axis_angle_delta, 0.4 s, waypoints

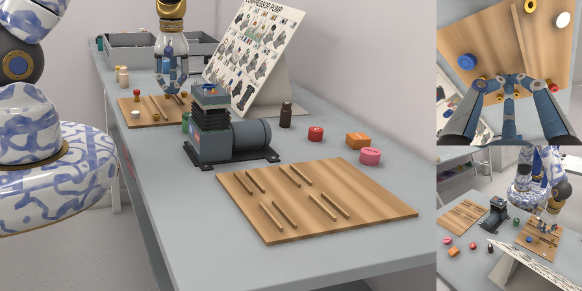R 403 319 58, 0 0 -100, -69 72 0, 0, tips 0 -8 147, 8 4 147, -7 4 147. Base. Camera 167 -825 406, 28 87 -40, 96 -29 3

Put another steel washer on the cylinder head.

position: -0.1 -7.8 4.6; rotation: 0.01 -0.01 -1.00 15.5; gripper: 0.0; thumb: 0.0 0.7 -0.3; index: -1.0 -0.6 -0.6; middle: 1.0 -0.5 -0.6
base: 0.0 0.0 0.0
